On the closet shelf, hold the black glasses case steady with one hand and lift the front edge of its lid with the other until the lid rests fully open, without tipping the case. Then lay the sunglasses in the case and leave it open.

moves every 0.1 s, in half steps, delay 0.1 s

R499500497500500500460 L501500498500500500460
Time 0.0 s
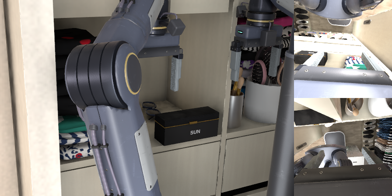C518 R568567501500600500589500545110e620541453 L503567464500600500411500455110e486538394

R493506496504496505460 L510506507502492497500
R483518493508492513460 L525518521504478491500
R476524494511490517460 L533528526504468486500
R474524492513488516460 L536530529505466484500
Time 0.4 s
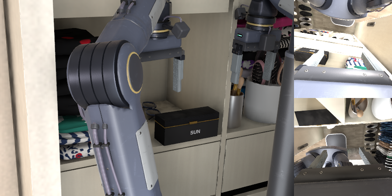C518 R565570500494600504587503548086e620541449 L506570467504600502416505446110e486538394

R474522492513488516460 L535528527505468484500
R474520492512490515460 L533528526504468483500
R473520494512490515460 L531530525504468483500
R473520494513490516464 L530528524504468483500
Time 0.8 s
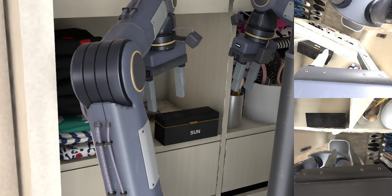C518 R559575499482598512582508556029e621541439 L514576473515599507433515427077e487538396

R474518492513490516500 L527528520502468482500
R474518492513490513500 L526530519500468481500
R473518494513490513500 L523530520500468481500
R473518494515490514500 L522530521500470481500
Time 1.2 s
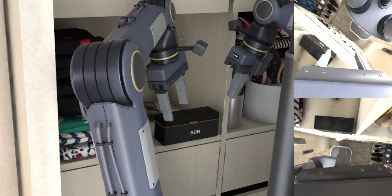C518 R553579498471594519577511563000e622542432 L520583478526596513455523414070e487538396

R474516492515490514500 L517530521500470481500
R474516492515490514500 L513528520499470480500
R471518493515490514500 L510524521500470478500
R473518494516490513500 L505522522498470477500
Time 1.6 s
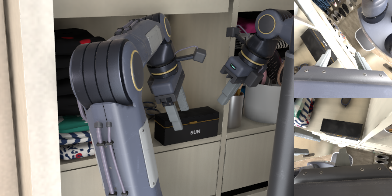C518 R548583497459587527571512570000e624544426 L523589483536591519480527406070e487538396

R471518493516490513500 L499520523498472477500
R473518494516492513500 L494514524496472476500
R473518494516492513500 L486508529496472476500
R474516492516492513500 L480502530496474476500
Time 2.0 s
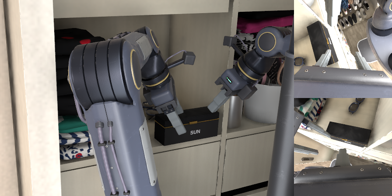C518 R541587496450580533565509576000e626546422 L522593489547585526505526404070e486538396

R472518491516492513500 L476498532495474475500
R473518494517492511500 L473494535492474476500
R471518493517492511500 L470490535489476476500
R473516494517492511500 L473490535486478477500
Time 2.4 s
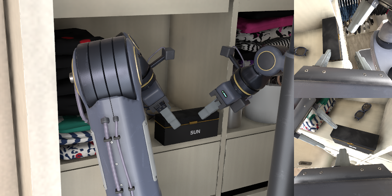C518 R535591495441570539559505580000e629547421 L517593496556577531528518406070e486538400

R474516495517494511500 L475492534485478478500
R476516494514494512500 L481496528483480482500e517500540
R483510493509496508500 L491498518486486488500e515500529
R495504497505498503500
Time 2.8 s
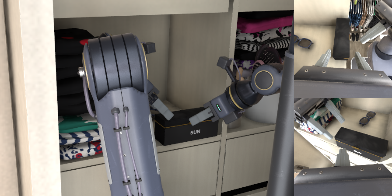C518 R530595494434561543555501583000e630548421 L512592503562572531544501410070e489538408

L500498500
hold
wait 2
R499498497
L501498496
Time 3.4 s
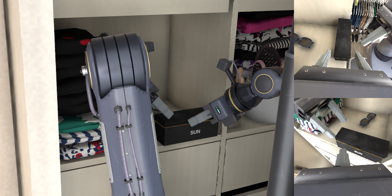C518 R529595494433560544555500584000e630548421 L512591504562572531545500411070e489538409

hold
R501498498
hold
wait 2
Re510502511
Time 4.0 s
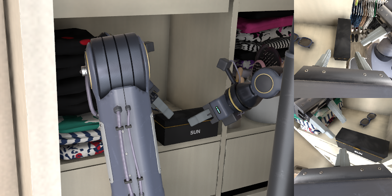C518 R529595494433560544555500584000e630548421 L512591504562572531545500411070e489538409

Re521504526
Re524504533
Re523504534
Re523504534
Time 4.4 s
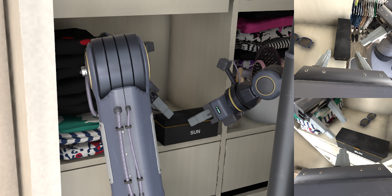C518 R529595494433560544555500584000e633548426 L512591504562572531545500411070e489538409

Re520506535
Re519506534
Re519506534
Re517506535
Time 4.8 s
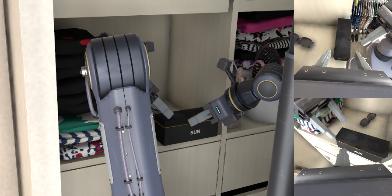C518 R529595494433560544555500584000e638550433 L512591504562572531545500411070e489538409

Re516508534
Re516508534
Re514508533
Re513508535
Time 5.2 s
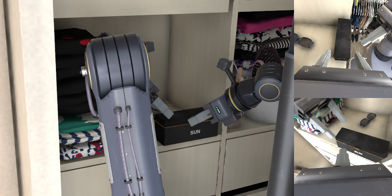C518 R529595494433560544555500584000e641551441 L512591504562572531545500411070e489538409

Re512510537
Re512510537
Re511510538
Re511512538
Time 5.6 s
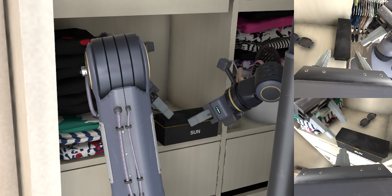C518 R529595494433560544555500584000e644553448 L512591504562572531545500411070e489538409

Re510514540
Re508514539
hold
hold
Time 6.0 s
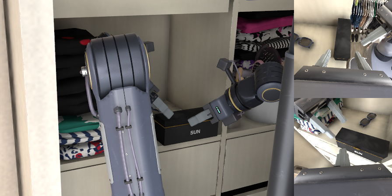C518 R529595494433560544555500584000e646556457 L512591504562572531545500411070e489538409

hold
L501504498
L503532499
L504560501
L503574502
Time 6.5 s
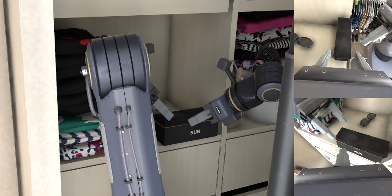C518 R529595494433560544555500584000e646556458 L512594504562572531545500411070e489538410

R495502497 L503574502
R467518500 L506558502
R442532500 L506534502
R452526500 L503516499
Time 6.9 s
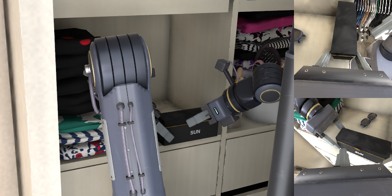C518 R527597494433560544555500584000e643554457 L514609505562572531545500411070e490539414

L501504498
hold
L502498497500500500460
L499498497500500500460
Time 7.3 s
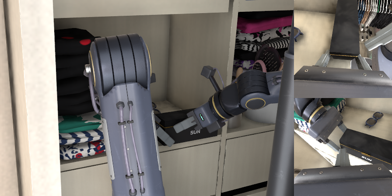C518 R521600495433560544555500583000e636549457 L514611505562572531545500411070e490539415

L499498497500500500460
hold
hold
L501500498500500500460
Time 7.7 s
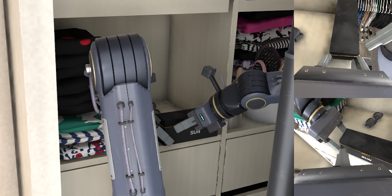C518 R521600495433560544555500584000e636549457 L514611505562572531545500411056e490539415

L501500498500500500490
R498500503 L501502498500500500490
R493502510 L501504498500500500490
R492502512
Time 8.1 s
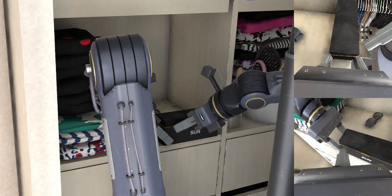C518 R520600495433560544555500584000e635549457 L514611505562572531545500411056e490539415

R494500513
R495494511
R495490508
R495484508
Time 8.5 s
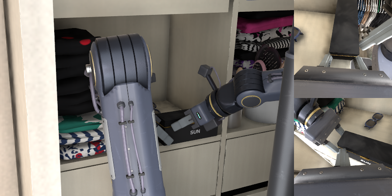C518 R519600498433560544555500584000e633547456 L514611505562572532546500411056e490539416

R495478508
R496474507 L503506492
R496476507
R491474511502500504500
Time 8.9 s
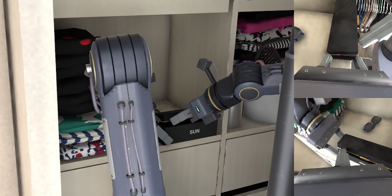C518 R518596499433560544555500584000e633547457 L514611506562572532546500411056e490539416

R485472516504500505500
R483470522506500506500
R481470526505500508500
R479476532505500508500
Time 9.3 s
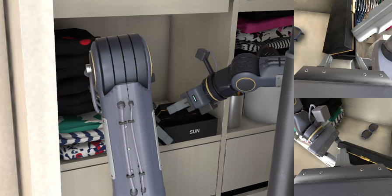C518 R516590504431556545555500584000e631546456 L514611506562571532546500411056e490539416

R478482533504500505500
R479492532502500504500
R483496530
R487498523
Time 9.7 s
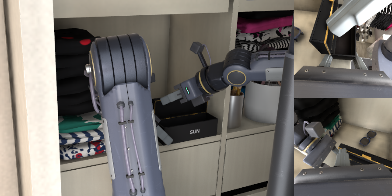C518 R511587511429553546555500584000e626544456 L514611506562572532546500411056e490539415

R494498513
R500486500 L503502495
R504474491 L503500495
R504480491
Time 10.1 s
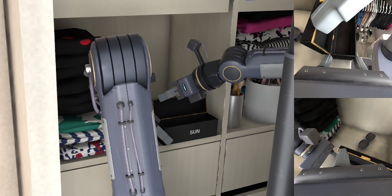C518 R510585514429553546555501584000e623543456 L514611505562572531545500411056e490539415

hold
hold
hold
R494486534507494490540
R488478569511488479540
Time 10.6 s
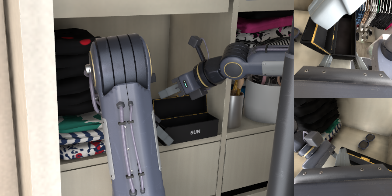C518 R511584513429553546555500584000e624543456 L514611505562572531545500411056e490539415

R481492583515486474540
R475512582519486472540
R472530568515484469540e404486516
R469538554509482468540
